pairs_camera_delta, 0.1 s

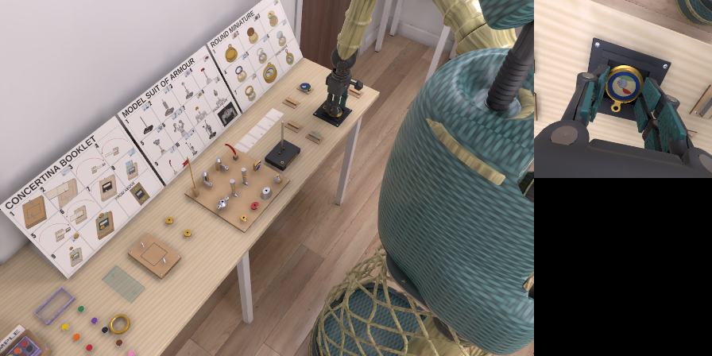R 263 -276 1806, 0 60 80, -59 65 -49, 47. Camera 1324, 0 -60 -80

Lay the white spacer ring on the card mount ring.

position x=+3 y=-26 z=+3 rotation rx=+0.1 ry=+0.0 rz=+0.1 grip=+7
